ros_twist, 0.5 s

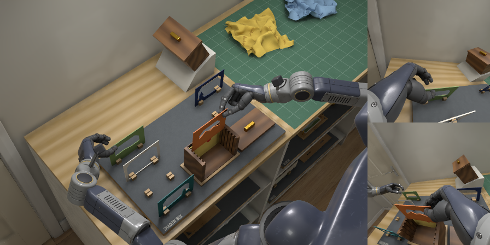R 497 -65 1011, 9 82 -56, 100 -7 5, 0, tips 15 41 124, 23 53 125, 4 53 125, -10 38 58, -22 42 51. L 681 240 938, 7 -79 -60, -100 -6 -3, 20, tips 15 -29 125, 23 -64 125, 7 -65 125, -10 -40 66, -22 -39 59. Base. Camera 2 566 2047, 43 -40 -81, -68 -74 1

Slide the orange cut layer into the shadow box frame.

right_twist: {linear: {x: -0.001, y: 0.003, z: -0.007}, angular: {x: -0.02, y: 0.00, z: 0.00}}
right_gripper: {position: 0.000}
right_thumb: {thumb_x: 0.000, thumb_y: 0.000, thumb_z: 0.000}
right_index: {index_x: 0.000, index_y: 0.000, index_z: 0.000}
right_middle: {middle_x: 0.000, middle_y: 0.000, middle_z: 0.000}
right_ring: {ring_x: 0.000, ring_y: 0.000, ring_z: 0.000}
right_little: {little_x: 0.000, little_y: 0.000, little_z: 0.000}
left_twist: {linear: {x: 0.000, y: 0.000, z: 0.000}, angular: {x: 0.00, y: 0.00, z: 0.00}}
left_gripper: {position: 0.020}
left_thumb: {thumb_x: 0.000, thumb_y: 0.000, thumb_z: 0.000}
left_index: {index_x: 0.000, index_y: 0.000, index_z: 0.000}
left_middle: {middle_x: 0.000, middle_y: 0.000, middle_z: 0.000}
left_ring: {ring_x: 0.000, ring_y: 0.000, ring_z: 0.000}
left_little: {little_x: 0.000, little_y: 0.000, little_z: 0.000}
cmd_vel: {linear: {x: 0.000, y: 0.000}, angular: {z: 0.000}}
